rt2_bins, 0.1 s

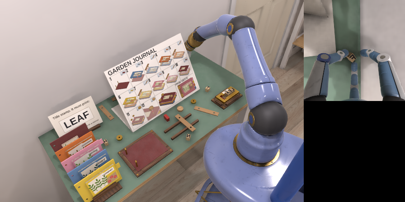R 624 -362 31, 56 16 -81, 62 -73 29, 35, tips 0 -26 147, 22 13 147, -22 13 147. Base. Camera 44 602 908, 43 -55 -72, -83 -55 -8

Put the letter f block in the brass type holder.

0 128 128 128 128 128 128 196 128 130 128 126 127 128 130 127 128 128 128 128
